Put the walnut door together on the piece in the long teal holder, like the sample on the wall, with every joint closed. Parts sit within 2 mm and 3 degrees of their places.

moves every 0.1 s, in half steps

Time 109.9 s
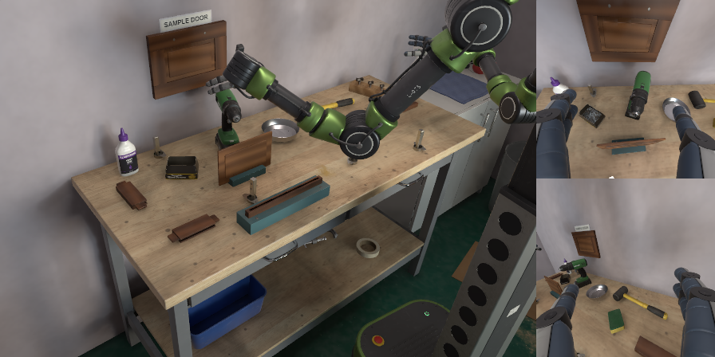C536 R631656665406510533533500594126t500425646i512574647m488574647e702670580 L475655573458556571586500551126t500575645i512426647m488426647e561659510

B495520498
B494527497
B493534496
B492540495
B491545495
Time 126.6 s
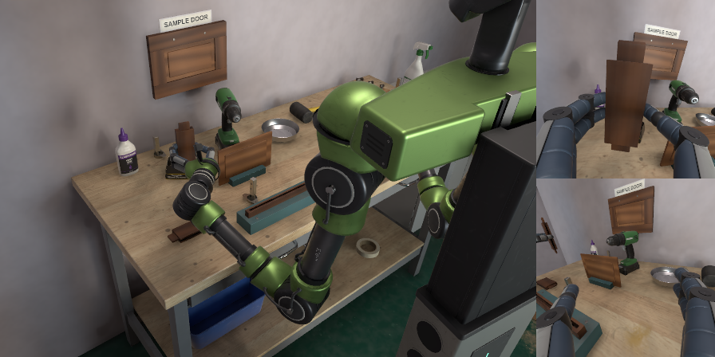C536 R563700581407510535535499594126t500425646i512574647m488574647e630715494 L448685527452500588588499548043t500529644i512469646m488469646e524716426

B475435526
B474434526
B474434527
B475437526
B476440524
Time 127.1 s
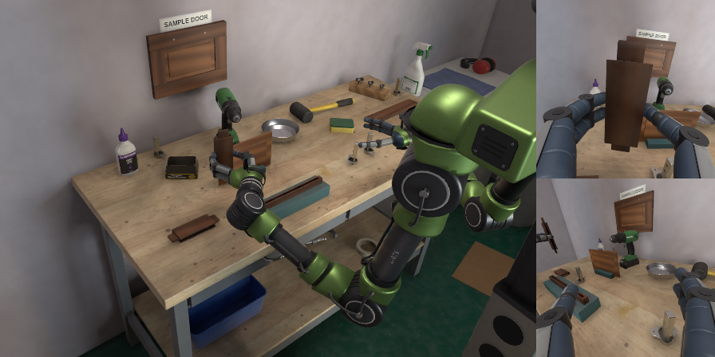C536 R585700583404510526526500597126t500425646i512574647m488574647e660715503 L476685518444500583583499556043t500529644i512469646m488469646e560716425

B478445522
B481451520
B484459517
B486467514
B489476511
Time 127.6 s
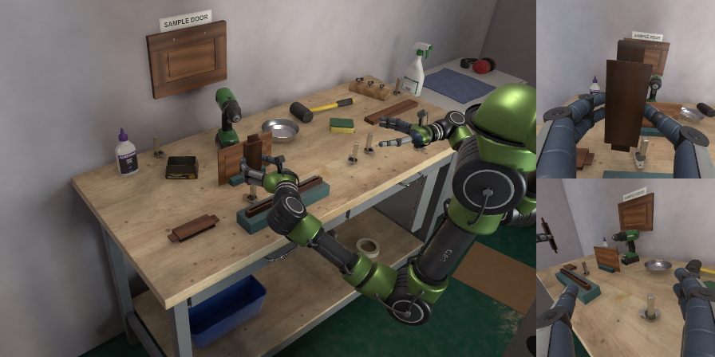C536 R599700586402510520520500598126t500425646i512574647m488574647e680714511 L494685514438500579579500562043t500529644i512469646m488469646e586716427

B494485506
hold
hold
hold
hold
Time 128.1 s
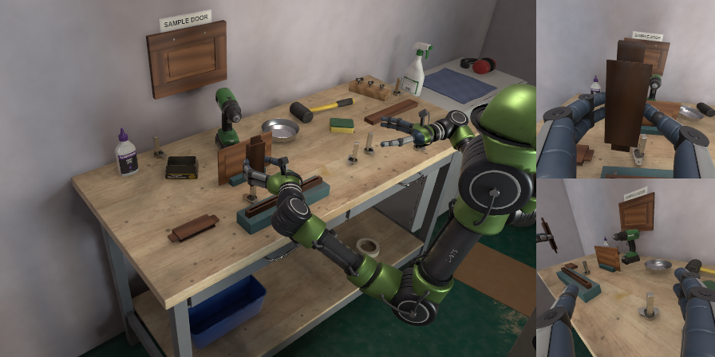C536 R600700586402510519519500598126t500425646i512574647m488574647e683714512 L495685513438500578578499562043t500529644i512469646m488469646e590716427

hold
hold
hold
hold
hold
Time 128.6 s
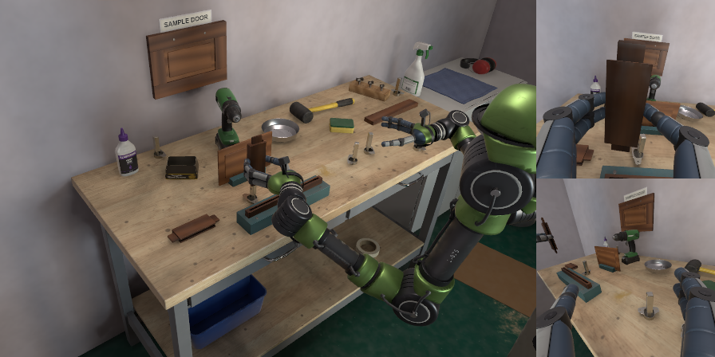C536 R600700586402510519519500598126t500425646i512574647m488574647e683715512 L496685513438500578578499562043t500529644i512469646m488469646e590716427

hold
hold
hold
L502526499
L500554500
L501578502
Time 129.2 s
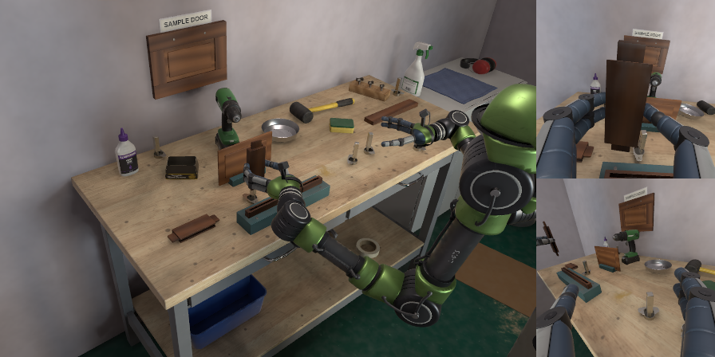C536 R600700586402510519519500598126t500425646i512574647m488574647e683715512 L495690514438500578578499562043t500529644i512469646m488469646e591716426

L501578502
L503568500
L502550499
L503528498
hold
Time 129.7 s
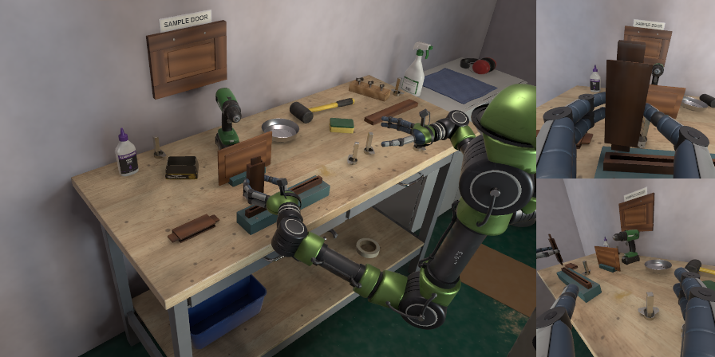C536 R600700586402510519519500598126t500425646i512574647m488574647e683715512 L495702514438500578578499562043t500529644i512469646m488469646e594717425

hold
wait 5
L500500500500496500500
L498504501501492502500
L498506501501488502500
L500506503501488502500
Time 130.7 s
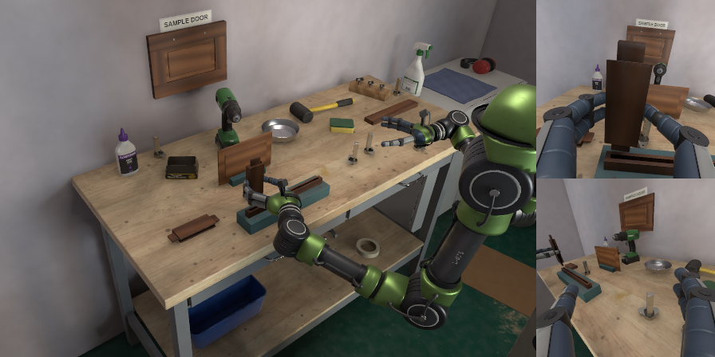C536 R600700586402510519519500598126t500425646i512574647m488574647e683715512 L495703514435500576576499565043t500529644i512469646m488469646e596717425

L500502500500490500500
hold
Lt500470489i500530489
hold
hold
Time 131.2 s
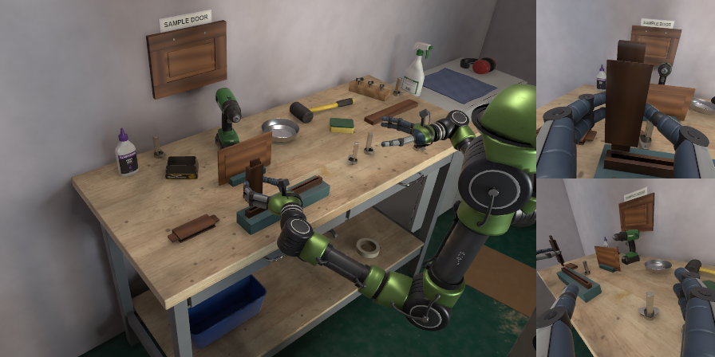C536 R600700586402510519519500598126t500425646i512574647m488574647e683715512 L495704514432500573573499568043t500529644i512470646m488469646e597717424

hold
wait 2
L502502499
L502506499
L502510499
L502512499
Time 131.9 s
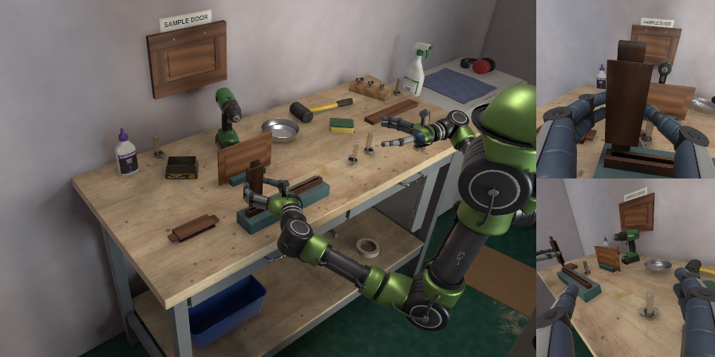C536 R600700586402510519519500598126t500425646i512574647m488574647e683715512 L495705514432500573573499568043t500529644i512470646m488470646e597717424

L502512499
L502512499
L502512499
L502514499
L502514499
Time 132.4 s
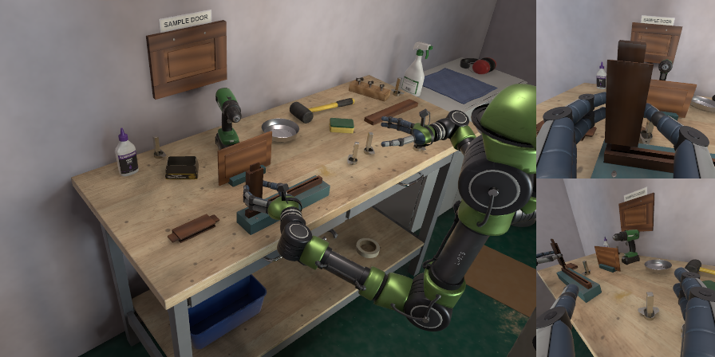C536 R600700586402510519519500598126t500425646i512574647m488574647e683715512 L495708514432500573573499568043t500529644i512470646m488470646e597717424

L502514499
L502512499
L502512499
L502512499
L500514497
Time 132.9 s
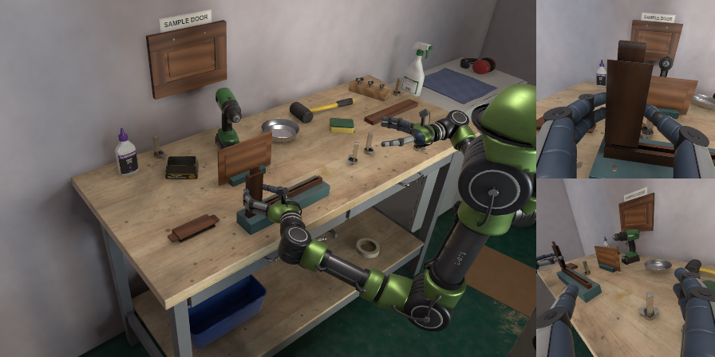C536 R600700586402510519519500598126t500425646i512574647m488574647e683715512 L495711514432500573573499568043t500529644i512470646m488470646e598717424

L500514497
L502512499
L502510499
hold
hold
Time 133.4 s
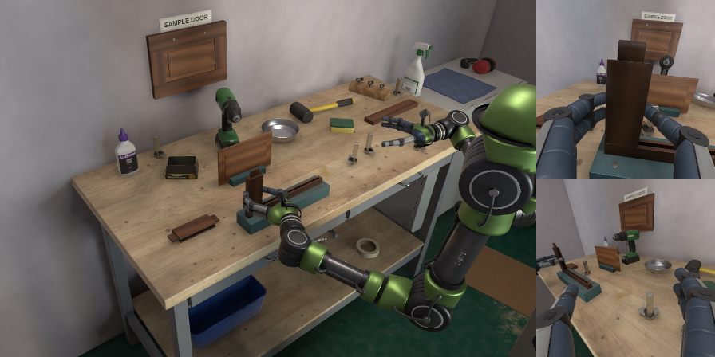C536 R601700585402510519519500598126t500425646i512574647m488574647e683714512 L495713514432499573573499568043t500529644i512470646m488470646e598717424

L502498499
hold
hold
hold
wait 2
L503500498t500478494i500521494m500521494
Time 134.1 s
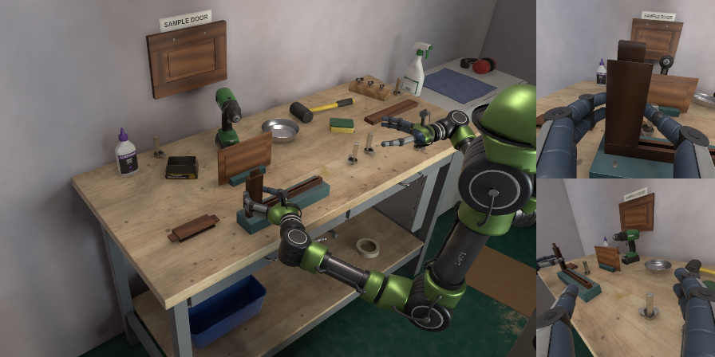C536 R600700586402510519519500598126t500425646i512574647m488574647e683715512 L495713514432500573573499568043t500530645i512470646m488470646e598717424

Lt500493499i500507499m500507499
L504500495t500501500i500499500m500499500
L504500495t500502500i500498500m500498500
L505498494t500503500i500497500m500497500
L507498493t500504500i500496500m500496500
L513498483t500513500i500487500m500488500
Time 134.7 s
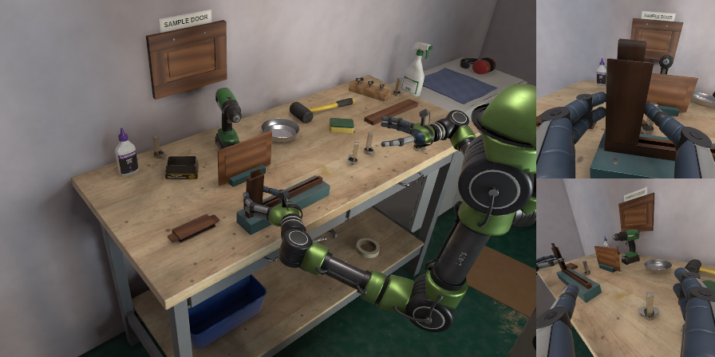C536 R600700586402510519519500598126t500425646i512574647m488574647e683715512 L496713514432500573573499568051t500534645i512466646m488466647e599717424

L520498473t500516500i500485500m500485500
L532498459
L538494450500500497500t500507500
L533472457503502493500
L521442468505506484500
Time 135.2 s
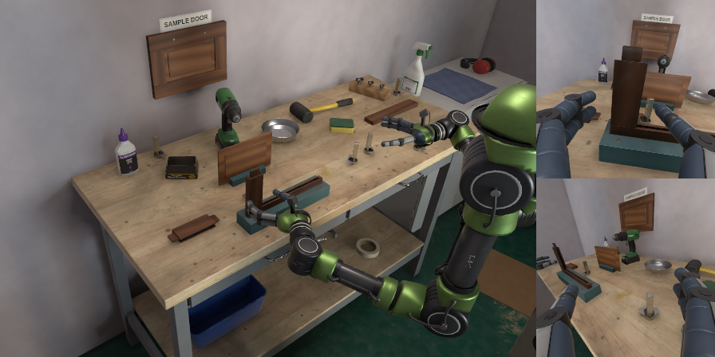C536 R600700586402510519519500598126t500425646i512574647m488574647e683715512 L502712506432501573573498568081t500550645i512452646m488452647e606717420

L497402490511510467500
L474374509510512449500
L438382527497508428500
L407408535483500411500
L377458532470484403500
